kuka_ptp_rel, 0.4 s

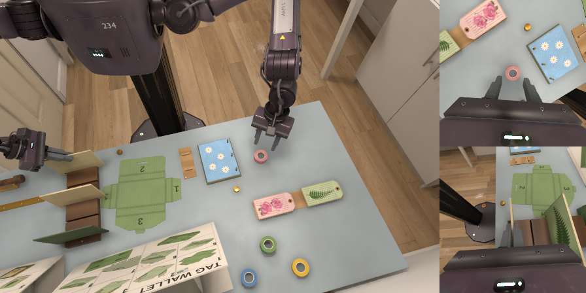R joints 115 64 -123 115 -50 37 -136, 405 -146 111, -17 61 -77, 97 26 0, 3. L joints 37 114 -48 117 -61 17 -97, 353 472 97, 19 -12 -97, -39 -92 4, 46. Torso joints 674. Base. Camera 768 359 849, -47 -4 -88, -1 100 -4

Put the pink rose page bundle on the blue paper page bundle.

R: PTP_REL {A1 2.16, A2 -1.12, A3 3.99, A4 1.83, A5 -1.48, A6 1.53, A7 5.32}
R: GRIP(0.0)
L: PTP_REL {A1 -0.05, A2 -0.07, A3 0.03, A4 -0.10, A5 -0.02, A6 0.00, A7 -0.04}
